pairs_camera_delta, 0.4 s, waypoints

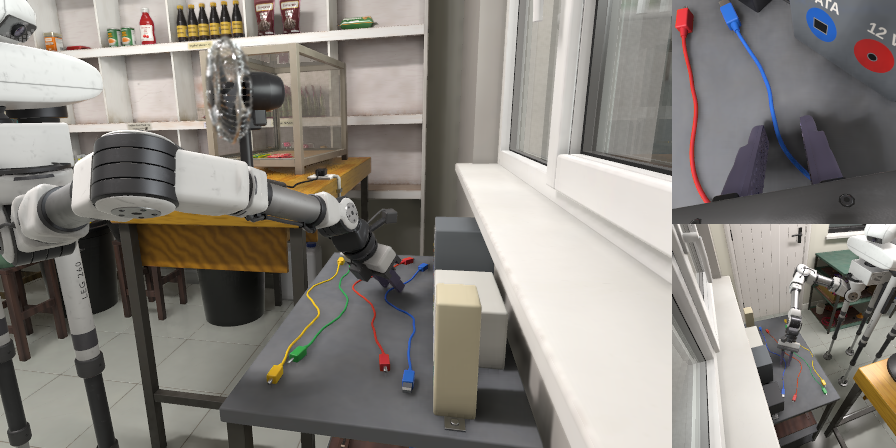R 117 125 907, 53 62 58, 65 15 -75, 30. Base. Camera 1095, -3 -97 -23

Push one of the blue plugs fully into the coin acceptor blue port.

position x=+1 y=-9 z=+0 rotation rx=-1.5 ry=-0.6 rz=-1.7 | base forward=+0 left=+0 turn_left=+0.0
